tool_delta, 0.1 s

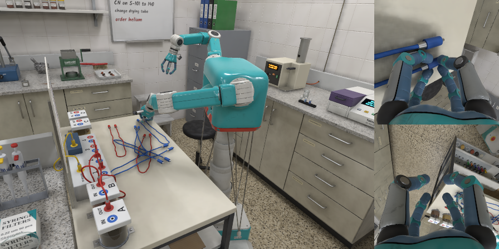R -121 404 1641, -29 96 -3, 9 0 -100, 34, tips 0 -24 124, 24 0 123, 0 24 123, -24 0 123. L -245 631 1359, -39 76 53, -89 -46 1, 15, tips 0 11 124, 17 0 121, 0 -17 121, -11 0 124. Base. Camera 649, 2 44 90, 100 -4 0

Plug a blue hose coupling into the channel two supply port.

R499500500500500500501i500500500m500500500r500500500 L503497504500500500500t500494500i505500502m500495502r506500500 B500500500
